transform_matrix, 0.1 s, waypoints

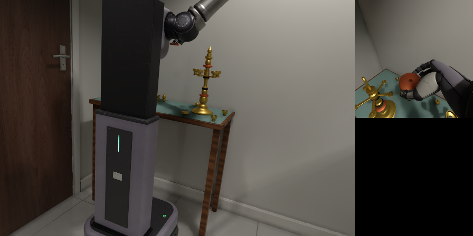R 398 29 1157, -9 70 -71, 99 12 0, 33, tips 13 9 104, 12 70 105, 5 38 53, -8 36 47. Base. Camera -953 -560 1089, 90 35 -25, 38 -92 10
matrix: -0.089 0.992 -0.088 0.398 0.701 0.125 0.702 0.029 0.707 0.001 -0.707 1.157; gripper: 0.033; thumb: 0.013 0.009 0.104; index: 0.012 0.070 0.105; middle: 0.005 0.038 0.053; ring: -0.008 0.036 0.047
base: 0.000 0.000 0.000

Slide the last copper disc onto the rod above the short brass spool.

matrix: -0.092 0.992 -0.091 0.399 0.700 0.130 0.702 0.028 0.708 0.001 -0.706 1.157; gripper: 0.018; thumb: 0.014 0.025 0.102; index: 0.014 0.054 0.104; ring: -0.008 0.035 0.048
base: -0.007 0.023 0.000
